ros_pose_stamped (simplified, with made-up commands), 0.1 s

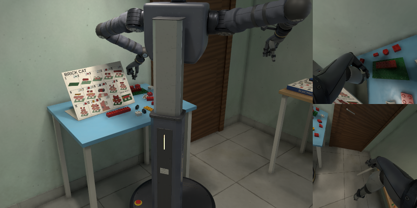R 290 -451 373, 0 0 -100, 94 34 0, 96, tips 15 -12 123, 21 106 124, 4 106 125, -13 107 122, -28 104 102. L 436 417 132, -4 1 -100, -22 -98 0, 0, tips 15 -38 124, 17 -51 125, 7 -44 69, -10 -41 61, -21 -40 56. Base. Camera -1300 -342 722, 87 30 -39, 32 -95 -1
right_pose: {position: {x: 0.2903, y: -0.4509, z: 0.3734}, orientation: {x: -0.575, y: -0.818, z: 0.001, w: 0.000}}
right_gripper: {position: 0.0960}
right_thumb: {thumb_x: 0.0149, thumb_y: -0.0121, thumb_z: 0.1231}
right_index: {index_x: 0.0211, index_y: 0.1057, index_z: 0.1242}
right_middle: {middle_x: 0.0040, middle_y: 0.1063, middle_z: 0.1253}
right_ring: {ring_x: -0.0125, ring_y: 0.1067, ring_z: 0.1216}
right_little: {little_x: -0.0281, little_y: 0.1044, little_z: 0.1022}
left_pose: {position: {x: 0.4356, y: 0.4172, z: 0.1318}, orientation: {x: -0.994, y: 0.110, z: 0.022, w: 0.000}}
left_gripper: {position: 0.0000}
left_thumb: {thumb_x: 0.0150, thumb_y: -0.0375, thumb_z: 0.1244}
left_index: {index_x: 0.0169, index_y: -0.0506, index_z: 0.1253}
left_middle: {middle_x: 0.0065, middle_y: -0.0438, middle_z: 0.0690}
left_ring: {ring_x: -0.0100, ring_y: -0.0411, ring_z: 0.0613}
left_little: {little_x: -0.0214, little_y: -0.0399, little_z: 0.0557}
base: {forward: 0.0000, left: 0.0000, turn_left: 0.000}

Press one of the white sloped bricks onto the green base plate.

right_pose: {position: {x: 0.2906, y: -0.4511, z: 0.3734}, orientation: {x: -0.575, y: -0.818, z: 0.001, w: 0.000}}
right_thumb: {thumb_x: 0.0149, thumb_y: -0.0120, thumb_z: 0.1231}
left_pose: {position: {x: 0.4310, y: 0.3973, z: 0.1345}, orientation: {x: -0.987, y: 0.131, z: 0.087, w: 0.011}}
left_gripper: {position: 0.0295}
left_thumb: {thumb_x: 0.0145, thumb_y: -0.0140, thumb_z: 0.1244}
left_index: {index_x: 0.0148, index_y: -0.0778, index_z: 0.1271}
left_middle: {middle_x: 0.0065, middle_y: -0.0438, middle_z: 0.0741}
left_ring: {ring_x: -0.0100, ring_y: -0.0412, ring_z: 0.0627}
left_little: {little_x: -0.0211, little_y: -0.0393, little_z: 0.0587}
